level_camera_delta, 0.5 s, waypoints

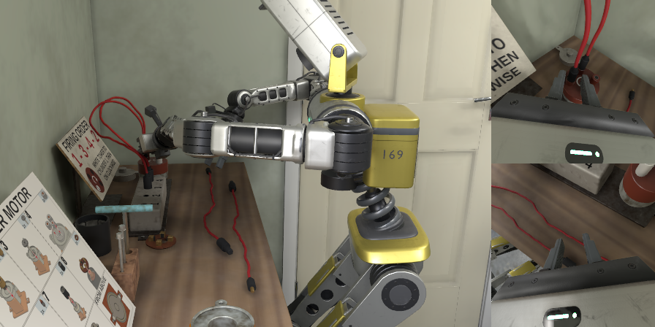R -92 457 1498, -36 82 -44, -76 1 64, 36. L -288 421 1494, -50 48 72, 82 0 57, 29. Base. Camera 1351, 0 29 96, 100 0 0

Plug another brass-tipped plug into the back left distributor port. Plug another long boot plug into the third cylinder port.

R500500500 L551474454487502492500 B500500500
